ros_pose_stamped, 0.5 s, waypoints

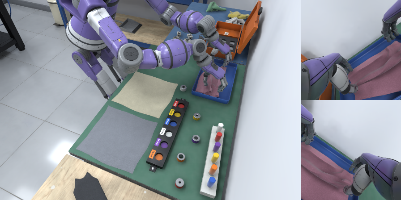R 636 -104 50, 4 0 -100, 100 0 4, 50, tips 15 14 124, 21 80 125, 4 80 125, -12 80 122. L 628 85 49, 3 0 -100, -100 0 -3, 44, tips 15 -18 124, 21 -76 125, 4 -76 125, -13 -77 122. Base. Camera 649 -899 731, -27 63 -73, 92 39 0
right_pose: {position: {x: 0.6365, y: -0.1043, z: 0.0504}, orientation: {x: 0.706, y: 0.708, z: 0.013, w: 0.012}}
right_gripper: {position: 0.0505}
right_thumb: {thumb_x: 0.0146, thumb_y: 0.0141, thumb_z: 0.1238}
right_index: {index_x: 0.0208, index_y: 0.0796, index_z: 0.1252}
right_middle: {middle_x: 0.0041, middle_y: 0.0797, middle_z: 0.1252}
right_ring: {ring_x: -0.0124, ring_y: 0.0801, ring_z: 0.1219}
left_pose: {position: {x: 0.6282, y: 0.0849, z: 0.0494}, orientation: {x: -0.707, y: 0.707, z: -0.012, w: 0.012}}
left_gripper: {position: 0.0437}
left_thumb: {thumb_x: 0.0150, thumb_y: -0.0176, thumb_z: 0.1244}
left_index: {index_x: 0.0208, index_y: -0.0763, index_z: 0.1255}
left_middle: {middle_x: 0.0042, middle_y: -0.0765, middle_z: 0.1250}
left_ring: {ring_x: -0.0126, ring_y: -0.0767, ring_z: 0.1216}
base: {forward: 0.0000, left: 0.0000, turn_left: 0.000}

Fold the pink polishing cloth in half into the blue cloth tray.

right_pose: {position: {x: 0.6382, y: -0.1019, z: 0.0608}, orientation: {x: 0.706, y: 0.708, z: 0.013, w: 0.012}}
right_gripper: {position: 0.0598}
right_thumb: {thumb_x: 0.0147, thumb_y: 0.0093, thumb_z: 0.1238}
right_index: {index_x: 0.0208, index_y: 0.0842, index_z: 0.1252}
right_middle: {middle_x: 0.0041, middle_y: 0.0843, middle_z: 0.1251}
right_ring: {ring_x: -0.0124, ring_y: 0.0848, ring_z: 0.1219}
left_pose: {position: {x: 0.6370, y: 0.0821, z: 0.0608}, orientation: {x: -0.707, y: 0.707, z: -0.012, w: 0.012}}
left_gripper: {position: 0.0607}
left_thumb: {thumb_x: 0.0150, thumb_y: -0.0091, thumb_z: 0.1244}
left_index: {index_x: 0.0208, index_y: -0.0848, index_z: 0.1255}
left_middle: {middle_x: 0.0042, middle_y: -0.0850, middle_z: 0.1250}
left_ring: {ring_x: -0.0126, ring_y: -0.0851, ring_z: 0.1216}
base: {forward: -0.0002, left: 0.0001, turn_left: 0.000}
